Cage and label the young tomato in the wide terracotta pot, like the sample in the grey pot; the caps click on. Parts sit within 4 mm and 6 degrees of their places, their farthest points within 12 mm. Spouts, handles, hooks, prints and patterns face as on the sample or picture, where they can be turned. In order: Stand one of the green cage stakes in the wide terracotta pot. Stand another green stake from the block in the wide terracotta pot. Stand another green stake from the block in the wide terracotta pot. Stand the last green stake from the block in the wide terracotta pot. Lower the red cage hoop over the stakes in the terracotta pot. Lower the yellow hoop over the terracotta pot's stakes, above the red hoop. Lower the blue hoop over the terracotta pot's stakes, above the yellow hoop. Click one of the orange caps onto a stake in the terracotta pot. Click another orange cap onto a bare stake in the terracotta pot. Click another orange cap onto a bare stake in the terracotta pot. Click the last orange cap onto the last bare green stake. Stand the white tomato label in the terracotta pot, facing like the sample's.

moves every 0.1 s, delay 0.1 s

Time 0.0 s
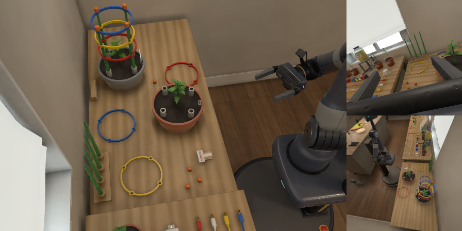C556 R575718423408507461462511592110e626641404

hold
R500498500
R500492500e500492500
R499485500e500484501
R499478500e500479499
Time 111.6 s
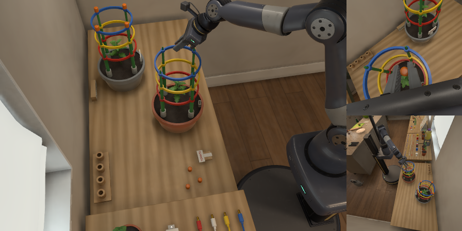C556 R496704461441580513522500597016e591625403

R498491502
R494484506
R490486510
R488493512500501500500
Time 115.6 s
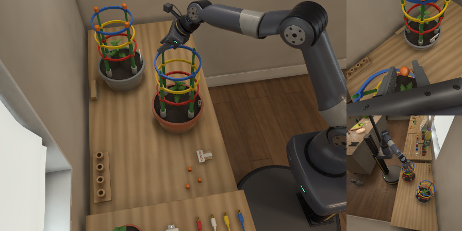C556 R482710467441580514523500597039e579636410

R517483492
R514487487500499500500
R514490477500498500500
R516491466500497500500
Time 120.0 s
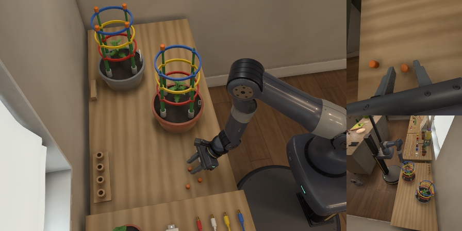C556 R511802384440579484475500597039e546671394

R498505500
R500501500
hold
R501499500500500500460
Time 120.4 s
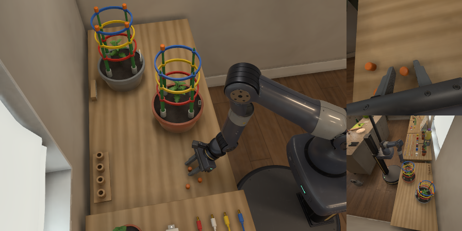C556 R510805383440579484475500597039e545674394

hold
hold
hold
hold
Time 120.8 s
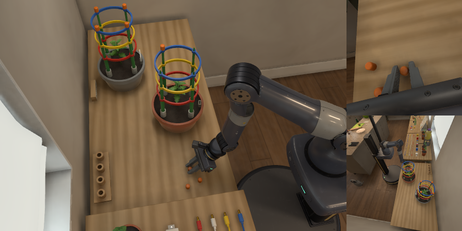C556 R510805383441579484475500597018e545674394

hold
R501497500
R501487500
R500477500
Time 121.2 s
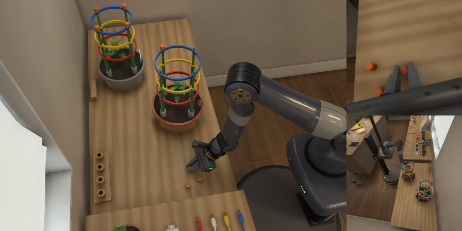C556 R510804383441579484475500597016e545673394

R500474500
R501477499
R501486500
R500495500
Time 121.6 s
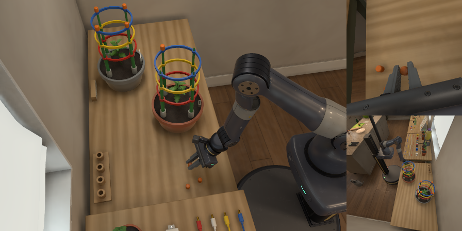C556 R510794383441579484475500597016e548664392

hold
hold
R502488503
R503475507500501500500
R504463513500503500500
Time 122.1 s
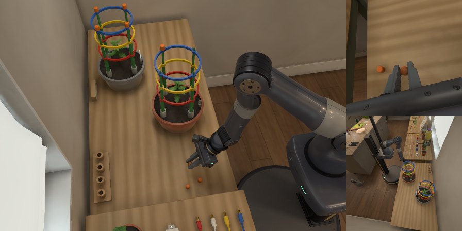C556 R510791384440579484475500597016e550661393

R503456516500504500500
R504452517500504500500
R504450516500504500500
R504449514500505500500
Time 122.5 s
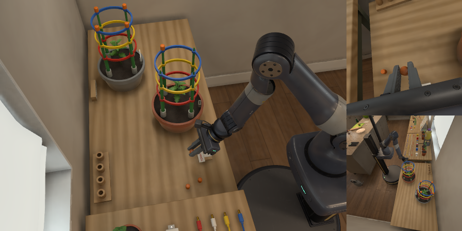C556 R511774390440579487480500598016e561644393

R504449511500505500500
R504449509500504500500
R504449508500503500500
R505449506500503499500
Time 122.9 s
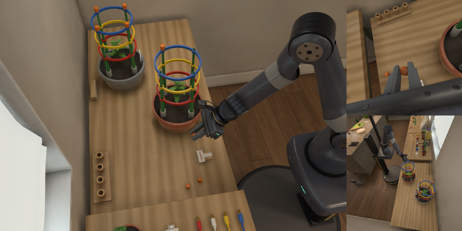C556 R513751395439579492486500599016e579627389

R505449506499503499500
R505449507499504500500
R506449509500505500500
R505450513500506499500
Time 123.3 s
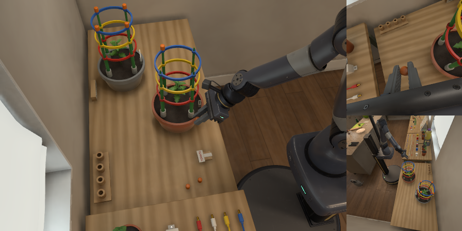C556 R514729398438579494491500600016e599616383

R505452518500507499500
R505456525500508500500
R505462532500509500500
R504472541500509499500
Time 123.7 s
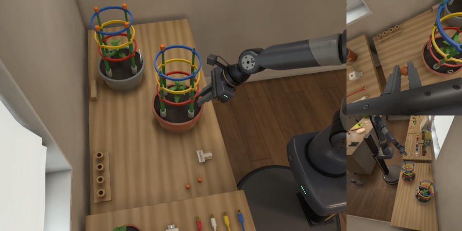C556 R516708406438579501501500600016e614612377

R503482547500508500500
R501493549500506500500
R500501544501505500500
R500506533
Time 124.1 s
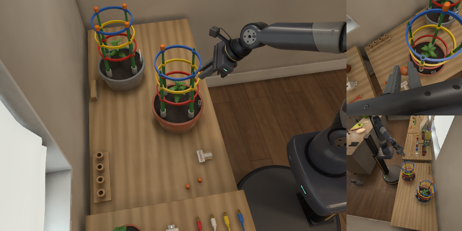C556 R517699425439579507513501599016e614612380

R500508521500502500500
R500510510500501500500
R500511503
R501508500
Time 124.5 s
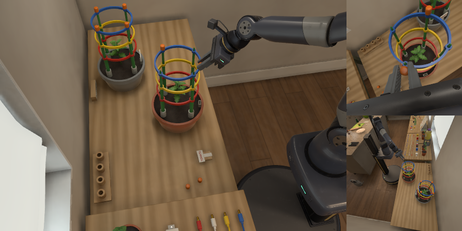C556 R517703436439579510516500599016e610614385

R501503499
hold
hold
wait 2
R499500499
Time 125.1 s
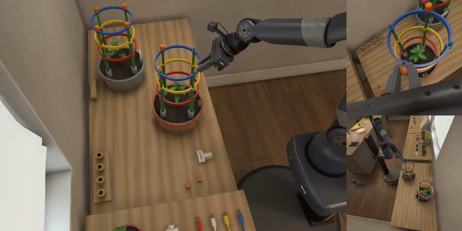C556 R517705436439579510516500599016e609614386

hold
hold
hold
R493501501
R485503501
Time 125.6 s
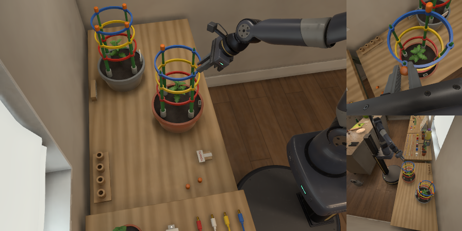C556 R516705435439579510516500599016e609614386

R485505501
R490506501
R495507501
R499508500
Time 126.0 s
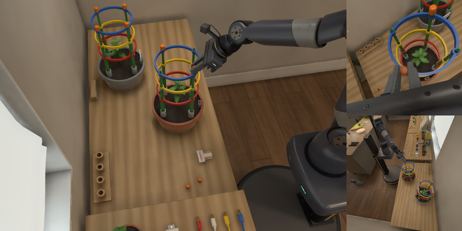C556 R511707436439579510516500599016e605615388

R501508500
R501508500
hold
R501503499
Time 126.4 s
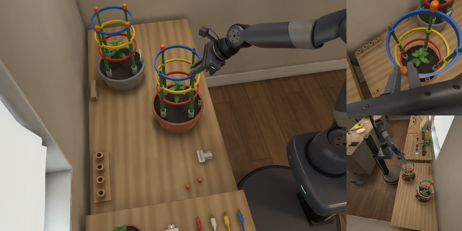C556 R510710436439579510516500599016e603616389

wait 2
R501509500499500498500
R501515500499500496500
R502516500
hold
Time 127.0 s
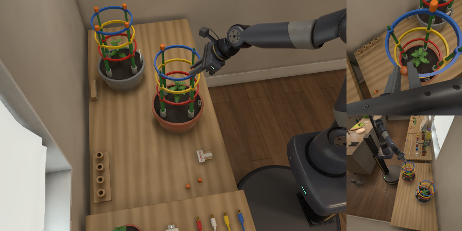C556 R511711436439579510516499599016e602616390

hold
hold
R500508498499500498500
R500502498499500500500
R499501499
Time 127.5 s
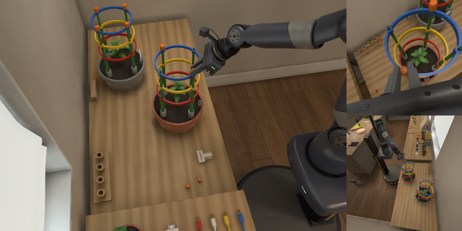C556 R511711436439579510517500599016e603616390

R500500499500499500510
hold
hold
hold
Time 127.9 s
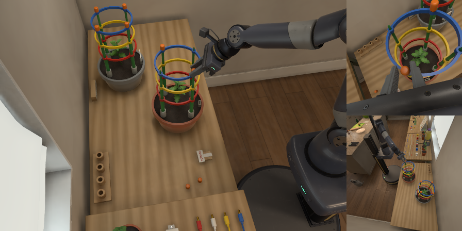C556 R511711436439579510516500599026e603616390

R502499500500500500514
R508492499
R515485497
R517487495
